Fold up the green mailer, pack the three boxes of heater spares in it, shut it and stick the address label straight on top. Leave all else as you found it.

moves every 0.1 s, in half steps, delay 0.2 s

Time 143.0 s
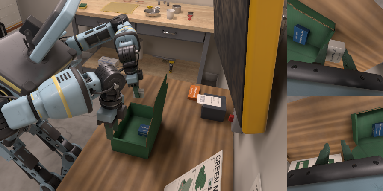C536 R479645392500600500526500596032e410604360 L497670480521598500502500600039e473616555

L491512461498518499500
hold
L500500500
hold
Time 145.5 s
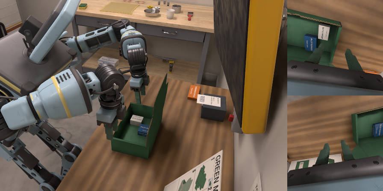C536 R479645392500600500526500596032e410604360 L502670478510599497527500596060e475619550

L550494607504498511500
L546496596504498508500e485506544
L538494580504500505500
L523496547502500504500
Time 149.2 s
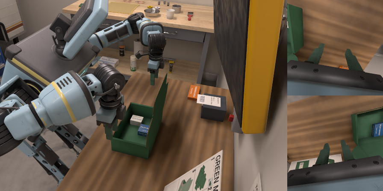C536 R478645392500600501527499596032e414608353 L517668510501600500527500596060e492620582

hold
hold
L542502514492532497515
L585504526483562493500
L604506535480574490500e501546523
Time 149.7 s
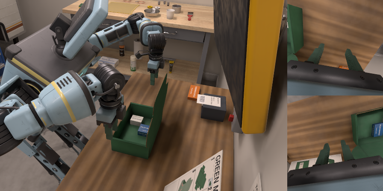C536 R478645392500600501527499596032e414608353 L517668510501600500527500596060e492620582

L602506533480574490500e503546517
L597510530483574490500
L593520529483572490500
L590528527483570490500e517540483
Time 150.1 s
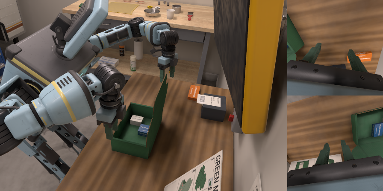C536 R478645392500600501527499596032e414608353 L536669516504599485570508571075e492628586

L584532525482564491500e517542473
L573534522483560493500
L569532521484556491500
L555530516489546492500
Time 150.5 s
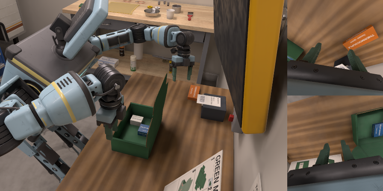C536 R478645392500600501527500596032e414608353 L556674523499596471596509527075e495637583

L537518507494530495500
L525512503495520496500
L521510505495518496500
L521510508497518498500
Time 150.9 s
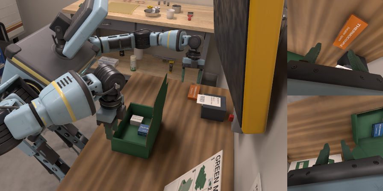C536 R478645392500600501527499596032e414607353 L568680527494593464600504494075e500640573

L521510505497516498500
L524510505497516498500
L521510505495516496500
L510506503497512498500
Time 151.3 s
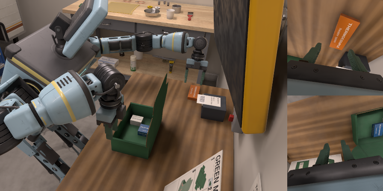C536 R478645392500600501527499596032e414607353 L572682528490592462598502480075e502640564

hold
L502500501
hold
hold
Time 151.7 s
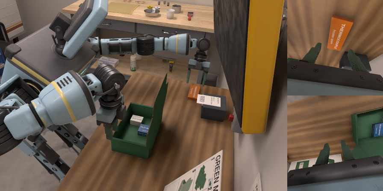C536 R478645392500600501527499596032e414607353 L575683529489591461596500472075e504639553

Re502510501 L501534498e502526514
L503568500
L502572501
L502546501
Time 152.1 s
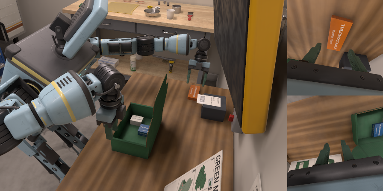C536 R478645392500600501527499596032e414608353 L575686529489591461596500472075e504641553

L499528502
hold
hold
L500500500500500500497
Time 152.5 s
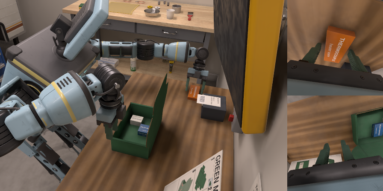C536 R478645392500600501527499596032e414609354 L575697529489591461596500473075e504647554

L500500500500500500496
L500500500500500500497
hold
L500500500500500500497
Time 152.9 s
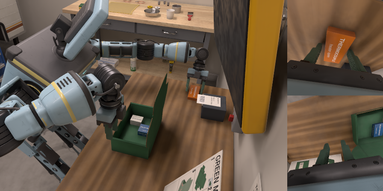C536 R478645392500600501527499596032e414609354 L575697529489591461596500473071e504647554

hold
L500500500500500500497
hold
L500500500500500500497
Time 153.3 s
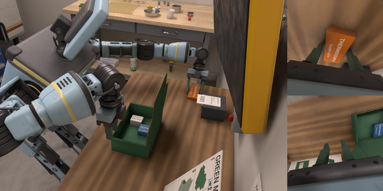C536 R478645392500600501527499596032e414609354 L575697529489591461596500473066e504647554

hold
L500500500500500500497
hold
L500500500500500500497
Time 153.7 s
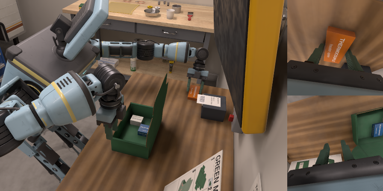C536 R478645392500600501527499596032e414609354 L575697529489591461596500473060e504647554

hold
L500500500500500500497
hold
hold
hold
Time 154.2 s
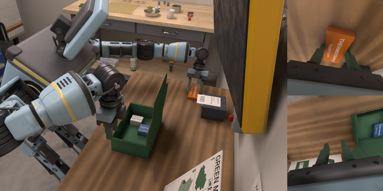C536 R478645392500600501527499596032e414609354 L575697529489591461596500473054e504647554

L500470500
L498444499
L491448496500496500500
L480470493500492500500
L475482494500490500500
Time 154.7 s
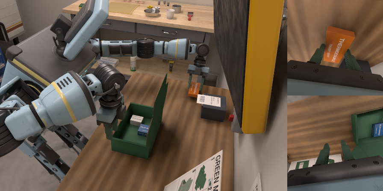C536 R478645392500600501527499596032e414609354 L575690529489591461596500473054e504645554

L473480493500492500500
L474480491500492500500
L474480491497492500500
L473480493497490500500
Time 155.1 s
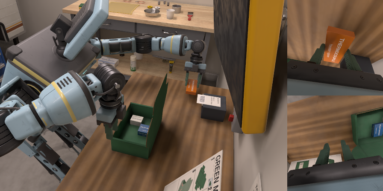C536 R478645392500600501527499596032e414609354 L570685527492592461598500479054e501645569

L460480487500486500500e479496552
L440480480500480500500e472494564
L428480476500476500500e464496568
L416480475500472500500e465496564
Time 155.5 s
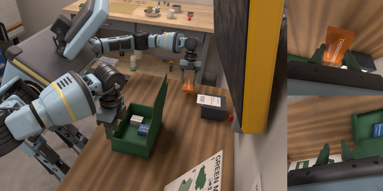C536 R478645392500600501527499596032e414609354 L562681524496592460599500489054e498645579

L404476469499468502500e463492560
L393474466499464502500e464492553
L387468464498462499500e466482542
L385470457500460500500
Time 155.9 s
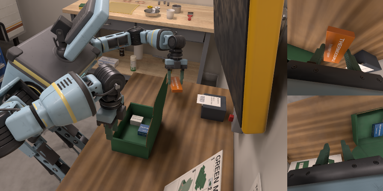C536 R478645392500600501527499596032e414610354 L543677518505591460599500511054e490644593

L393474443499460502500
L410480421499458502500
L433488398500458500500
L453496385500458500500e562470399
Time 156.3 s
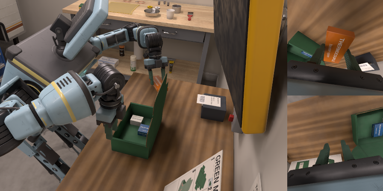C536 R478645392500600501527499596032e414609354 L519671508517591463592500540054e485640599

L462498380499460502500e558462381
L465498379497460500500
L466500378498460499500
L466498378498460499500
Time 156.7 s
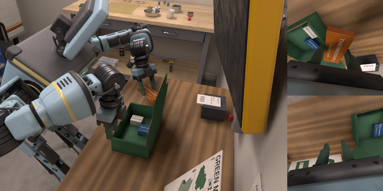C536 R478645392500600501527500596032e414608354 L510670483527592470575500566054e497634579

L466500378500460500500e510472346
L464500377500460500500e494474344
L465504379498460499500e479482347
L469508387498462499500e468488362
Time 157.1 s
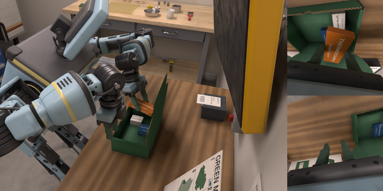C536 R478645392500600500527500596032e414609354 L502670457535592479553499585054e503628546

L476514405498470499500e466500388
L484512434497480500500e473506423
L493508470497490500500e486502465
Le496496492
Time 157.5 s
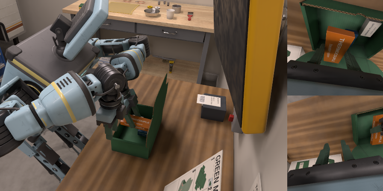C536 R478645392500600501527499596032e414609354 L496672434539591489529499596054e497625516

L500500500
hold
L500520500
L499560502
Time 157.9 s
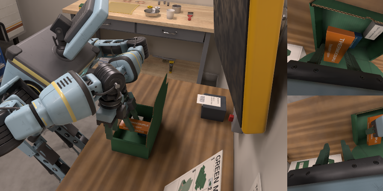C536 R478645392500600501527499596032e414609354 L496673432539591489527500596054e495625512

L499588502
L498590499
L498576499
L498556499
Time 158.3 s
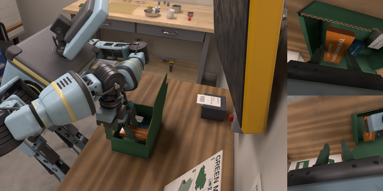C536 R478645392500600501527499596032e414609354 L496686432539591489527500596054e496631511

L500532500500500500510e499512494
L500512500
hold
hold
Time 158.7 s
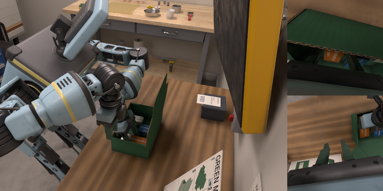C536 R478645392500600501527499596032e414609354 L496696432539591489527500596064e497638510

hold
hold
L500460503502500504500
L504418505503500510500
Re498500499 L504392511505498514500e498446513
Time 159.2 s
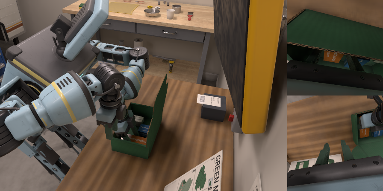C536 R478645392500600501527499596032e414609354 L496696432539592489527500596064e497638510

L505390521505498514468e497442520
L509406552504500515500
L515430584505500516500
L521446603505500516500
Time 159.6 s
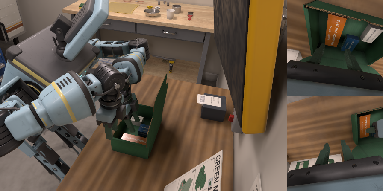C536 R478645392500600501527499596032e414609354 L496673435530595492526500596048e497628513

L521456610505500514500
L520460614505500514500e514490602
L520460614506500515500e500468607
L521460613506498515500e491464606
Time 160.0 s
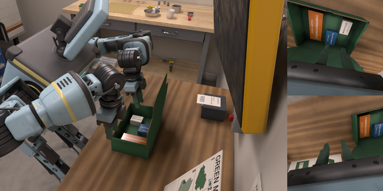C536 R478645392500600501527499596032e414609354 L500662457519598494527500596032e501624532

L520460614505498514500e483466607
L520460614504500515500e479476602
L521460610505500516500e479492592
L519466599505500514500e477490575
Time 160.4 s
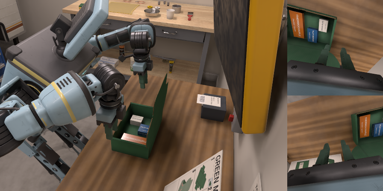C536 R478645392500600501527499596032e414609354 L504653482509600497527500596032e500618555

L515472581504500511500e474482558
L507482548e482486534
hold
hold
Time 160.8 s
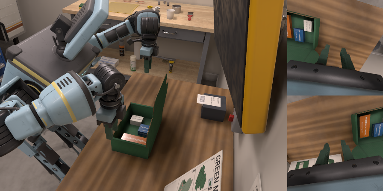C536 R478645392500600501527499596032e414609354 L508646501500600499527501596032e494615572

hold
L502500501
R502500501 L503500502 B499499500
R506500502 L508500503 B497498500
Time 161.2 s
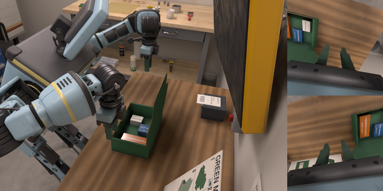C536 R478645392500600501527499596032e414609354 L508645502500600500527500596032e494614573

R510500503 L512500501 B495497500
R514500505 L513500502 B494496500
R517500507 L518500506 B492494501
R522500507 L522500507 B491493501
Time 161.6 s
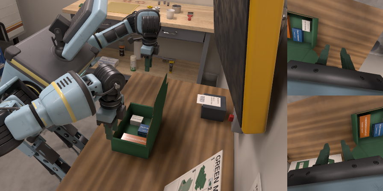C536 R478645392500600501527499596032e414608354 L508645502500600500527500596032e492615573

R522500507 L522500507 B490492501
R524500508 L527500507 B489492500
R528500509 L530500510 B488492500
R530500510 L528500509 B487491500
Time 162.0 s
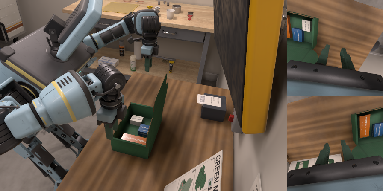C536 R479645392500600501526499596032e414608354 L508645502500600500527500596032e488615572

R527500510 L528500509 B487491501
R526500509 L528500509 B487491501
R528502509500502500500 L528500509 B488491501
R527502510e520492517 L528500509 B488491501
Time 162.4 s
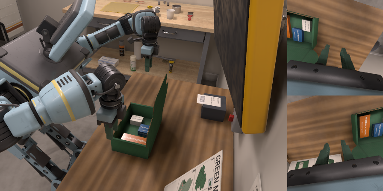C536 R478645392500600501526499596032e413607355 L508645502500600500526500596032e483617569

R524500508 L525500506 B489492500
R521498505 L522500507 B491494500
R518500506 L518500506 B492495500
R518502506 L518502506 B493495501
